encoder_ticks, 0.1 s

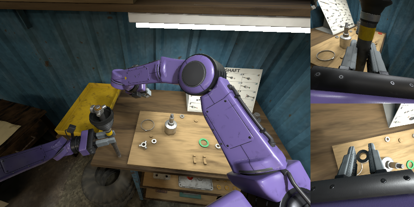R joints 118 3 34 66 78 88 52, 658 -211 227, 26 -58 -77, -54 -75 38, 27. L joints 92 33 48 83 55 -74 64, 491 11 191, -16 -99 1, -99 16 0, 25. Torso joints 834. Base. Head -23 45. Camera 124 -32 713, 65 -28 -71, -40 -92 0
3387,2087,2438,2799,2930,3052,2640,27,3099,2423,2598,2996,2676,1211,2778,25,834,0,0,2048,1782,2560

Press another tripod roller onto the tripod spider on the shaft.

3455,2096,2485,2840,2967,3049,2385,17,3099,2422,2597,2995,2675,1212,2776,15,834,0,0,2048,1783,2560
